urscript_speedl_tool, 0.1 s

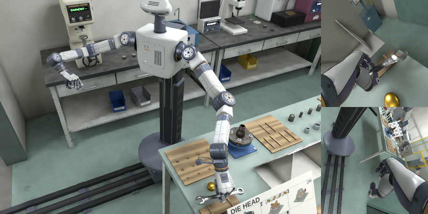R -569 913 1363, -5 97 -25, 98 1 -18, 22, tips 16 21 107, 17 72 108, 7 44 74, -10 40 66, -22 39 60. L 265 1050 670, 0 100 0, -21 0 98, 6, tips 18 -32 107, 18 -61 108, 6 -45 64, -10 -43 57, -21 -42 52. Base. Camera 1906, 0 61 79, 100 1 0

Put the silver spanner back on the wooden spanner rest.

speedl(in_tool([0.000, 0.000, 0.000, 0.00, 0.00, 0.00]), a=5) # right
rq_move(196) # right
set_thumb([0.000, 0.000, 0.000]) # right
set_index([0.000, 0.000, 0.000]) # right
set_middle([0.000, 0.000, 0.000]) # right
set_ring([0.000, 0.000, 0.000]) # right
set_little([0.000, 0.000, 0.000]) # right
speedl(in_tool([0.013, -0.062, 0.022, -0.02, 0.00, -0.60]), a=5) # left
rq_move(255) # left
set_thumb([0.000, 0.000, 0.000]) # left
set_index([0.000, 0.000, 0.000]) # left
set_middle([0.000, 0.000, 0.000]) # left
set_ring([0.000, 0.000, 0.000]) # left
set_little([0.000, 0.000, 0.000]) # left
set_base([0.000, 0.000, 0.00])
